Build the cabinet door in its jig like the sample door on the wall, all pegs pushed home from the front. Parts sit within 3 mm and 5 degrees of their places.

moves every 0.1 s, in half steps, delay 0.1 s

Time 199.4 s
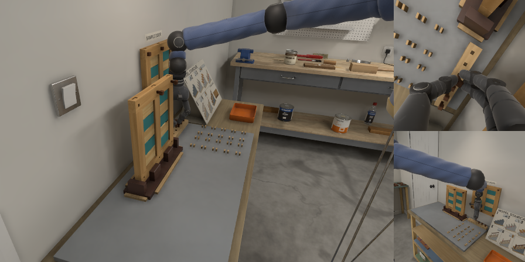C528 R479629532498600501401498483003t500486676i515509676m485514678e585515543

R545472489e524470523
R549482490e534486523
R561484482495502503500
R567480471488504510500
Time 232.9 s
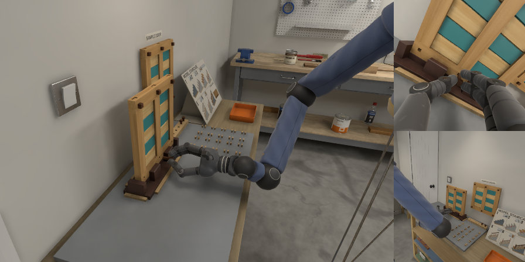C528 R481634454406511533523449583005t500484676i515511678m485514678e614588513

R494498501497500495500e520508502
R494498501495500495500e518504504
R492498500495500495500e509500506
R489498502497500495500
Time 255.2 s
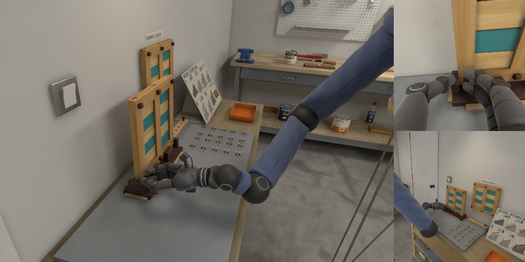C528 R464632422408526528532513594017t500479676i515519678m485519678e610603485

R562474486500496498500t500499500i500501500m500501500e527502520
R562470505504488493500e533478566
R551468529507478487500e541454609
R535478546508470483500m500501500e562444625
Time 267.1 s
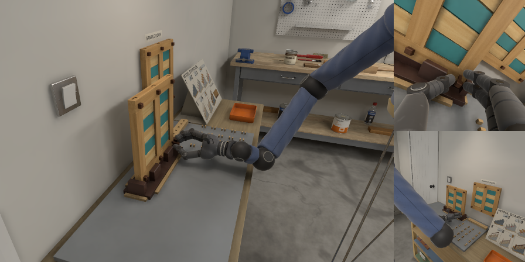C528 R485635487408511538529452583017t500479677i515518678m485520678e632583526

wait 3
R500488498
R503482496
R509484494e500490508
R518488492
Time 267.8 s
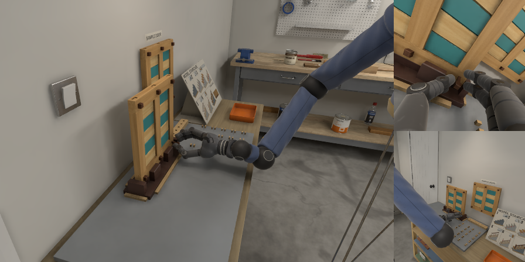C528 R484634487408511538529452583018t500479677i515519678m485520678e632582526

R522492492
R522500492
R514500493
hold
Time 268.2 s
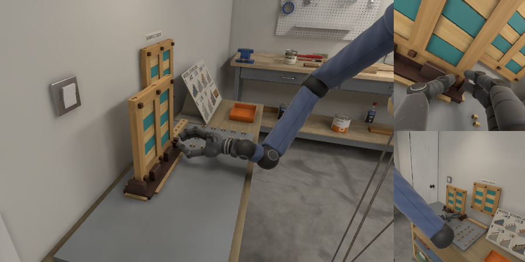C528 R489633486408511538529452583018t500479677i515519678m485520678e634582527

hold
hold
R501496496485500503500
R502496492471500504500
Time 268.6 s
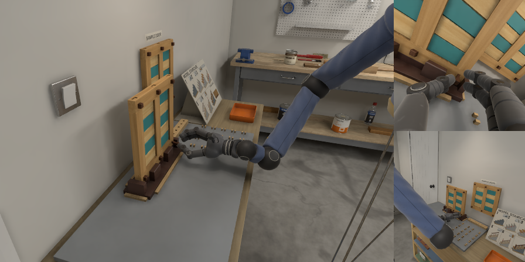C528 R489633485408512538529453583018t500479677i515519678m485520678e634582527

R500496492458502506500e510486519
R500496492450502506500e512480523
R498496489445502507500e519478524
R498496489447500507500e521478525
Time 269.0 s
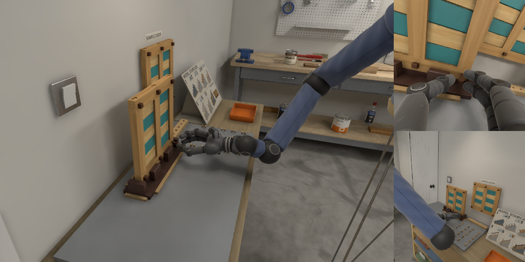C528 R489633484408520534532484594018t500479677i515519678m485520678e637580530

R498498491458500506500
R496498497469500504500
R494494501
R493492505496498499500
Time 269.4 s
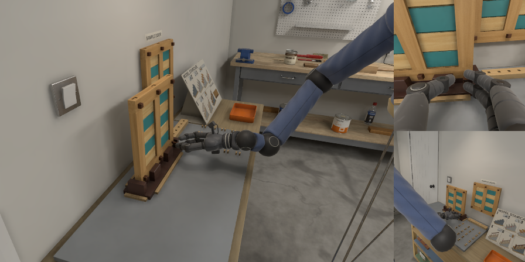C528 R488633483407525528532513594018t500479677i515519678m485520678e640577533

R491490504
R491492502
R496494501
hold
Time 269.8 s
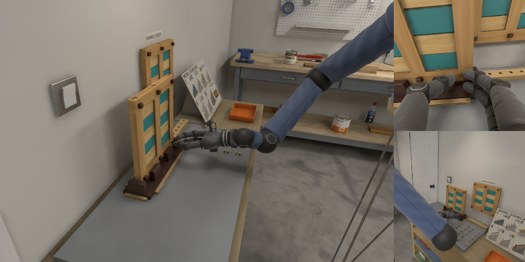C528 R486632484407526528532513594018t500479677i515519678m485520678e640576534

hold
hold
R494496499
R487496501
R485498501
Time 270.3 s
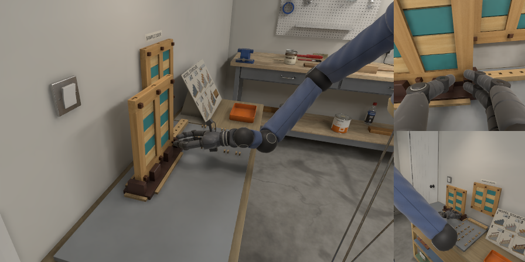C528 R485632484407526528532513594018t500479677i515519678m485520678e640576534

R485498501e487494501
hold
hold
Rm500499500
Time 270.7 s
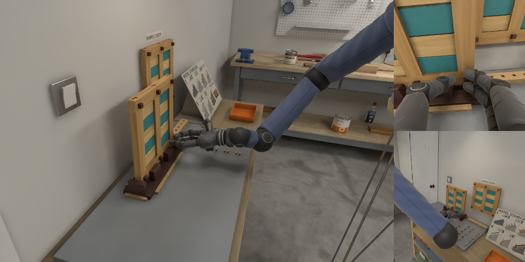C528 R482632485407526528532513594017t500479677i515519678m485520678e637575534

hold
hold
R511496494
R524492491t500497499i500504500m500504500
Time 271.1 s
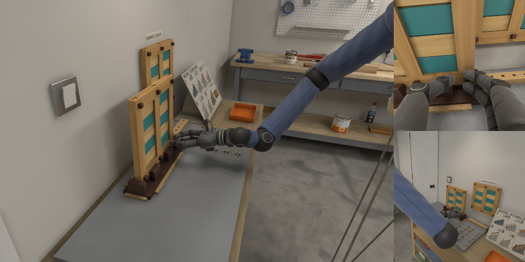C528 R482632485407526528532513594017t500479677i515519678m485519678e638575534

R544484485t500488499i500512500m500512500
R564474479502500502500t500480500i500520500m500520500e532496511
R579464465505500507500t500475500i500525500m500525500e536502505
R587460453510500510500t500474500i500527500m500527500e540516492
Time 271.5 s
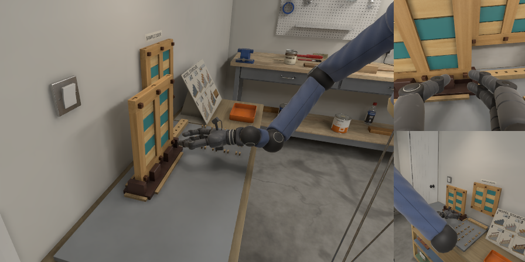C528 R493628481407525528531513594046t500464677i515533678m485533678e643575536

R593464444515500515500t500473500i500528500m500528500e542532476
R595470438518500520500t500476500i500525500m500525500e542542466
R591474435520500521500e541546462
R584476440518500520500m500508499
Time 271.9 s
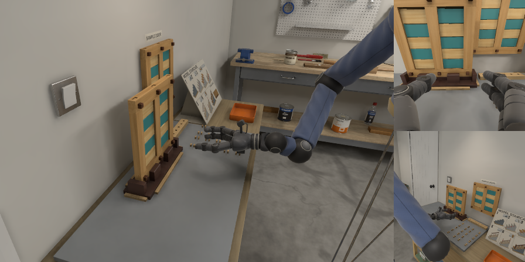C528 R513621469405512528529506596110t500433677i515566679m485566679e652580532

R565482454515500515500e546536467
R541488470510500510500e547530471
R520494484505500507500e530518482
hold
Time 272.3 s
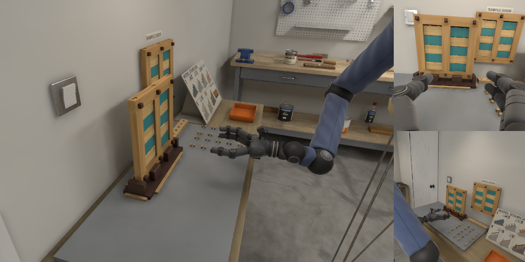C528 R525618461404501528528500596119t500429677i515570678m485570678e661588525

hold
hold
R503496496
R503496496
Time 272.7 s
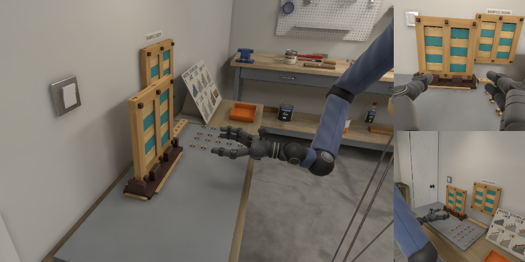C528 R525618461404500528528500596119t500428677i515570678m485570678e662589523

hold
R503498496
hold
hold
hold
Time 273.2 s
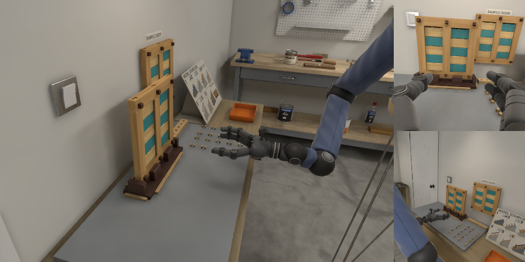C528 R525618461404500528528500596119t500428677i515570678m485570678e663589523

hold
hold
hold
hold
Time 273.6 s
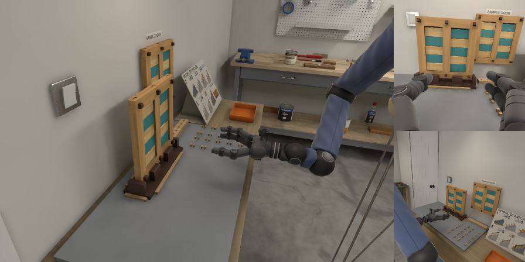C528 R525618461404500528528500596119t500428677i515570678m485570678e663589523

hold
hold
hold
hold
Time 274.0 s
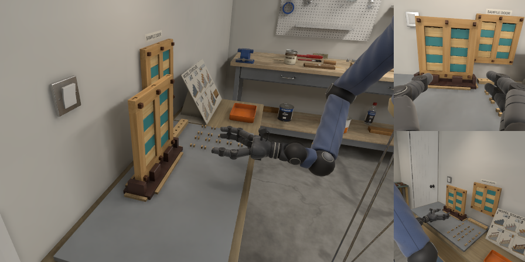C528 R525618461404500528528500596119t500428677i515570678m485570678e663589523

done
